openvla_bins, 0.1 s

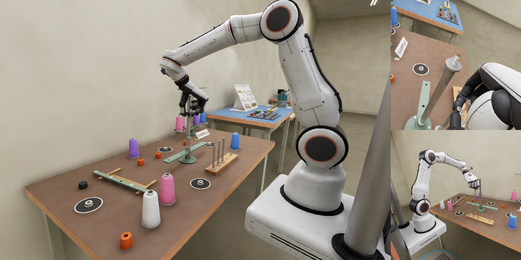R -23 -63 979, -12 91 40, 85 -12 52, 0, tips 24 52 154, 26 77 157, 10 64 89, -14 60 79, -31 60 72. Base. Camera 458, 3 -96 -27

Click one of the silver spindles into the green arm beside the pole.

119 136 130 127 142 132 0 128 128 128 128 128 128 128 128 128 128 128 128 128 128 128 128 128 128
